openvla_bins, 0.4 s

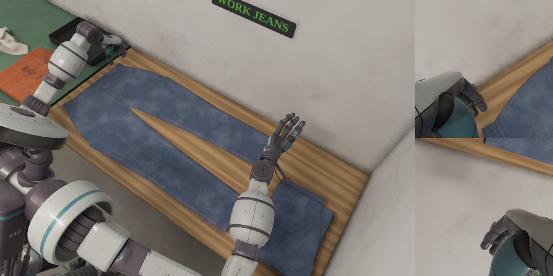R 342 -60 1290, 62 -76 -21, -7 -31 95, 60, tips 22 18 153, 30 98 155, 6 98 155. L -491 -433 1835, -5 59 81, -57 64 -51, 60, tips 22 -18 153, 30 -98 154, 6 -98 154. Base. Camera 1348, 4 -58 -81

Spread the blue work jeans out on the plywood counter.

187 160 161 207 35 240 129 128 128 128 128 128 128 128 128 128 128 128 128 128 128 128 129 128 128 128 128 128 128 128 128 128 128 128 128
